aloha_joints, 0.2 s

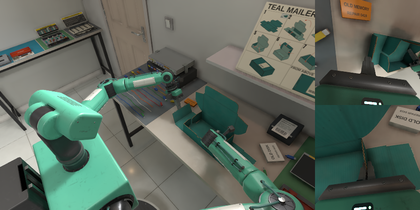R joints 94 32 -111 105 48 -64 88, 665 -116 20, 60 1 -80, 1 -100 0, 3. L joints 67 46 -63 89 95 -82 40, 645 223 64, 1 -45 -89, 2 -89 45, 0. Torso joints 590. Base. Camera 116 -423 895, 37 63 -69, 80 -58 -10
[1.178, 0.808, -1.102, 1.561, 1.653, -1.437, 0.696, 0.00, 1.632, 0.560, -1.940, 1.841, 0.845, -1.121, 1.538, 0.02, 0.590, 0.000, 0.000, 0.000]

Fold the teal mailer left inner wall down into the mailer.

[1.166, 0.775, -1.094, 1.560, 1.657, -1.410, 0.716, 0.00, 1.623, 0.552, -1.947, 1.832, 0.835, -1.122, 1.544, 0.00, 0.589, 0.000, 0.000, 0.000]
